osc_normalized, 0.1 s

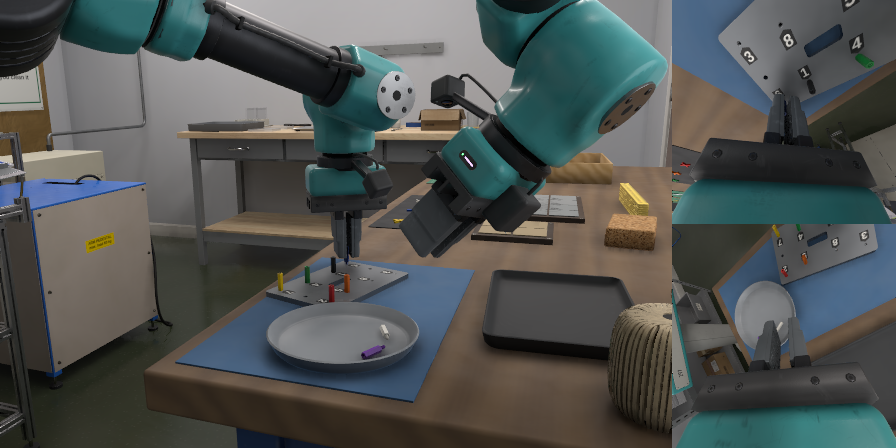R 709 -92 95, -13 67 -73, 97 -6 -23, 14. L 827 92 31, 0 0 -100, -74 67 0, 5. Camera 249 -349 224, 77 60 -22, 62 -79 -2

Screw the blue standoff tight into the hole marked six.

[0.000, 0.000, 0.000, 0.000, 0.000, 0.000, 0.72, 0.000, 0.000, 0.000, 0.000, 0.001, -0.320, 0.91]
